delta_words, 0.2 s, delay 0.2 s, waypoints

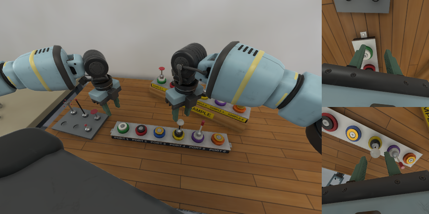R 75 359 317, 1 100 -1, 87 -1 50, 42. L -207 407 395, 1 100 0, 46 0 89, 45. Base. Head 24 45. Camera 520, 0 71 71, 100 0 0

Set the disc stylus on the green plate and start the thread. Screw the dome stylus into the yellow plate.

R down 1 ccw 1 L left 108 down 21 away 27 tipleft 1 B500500500
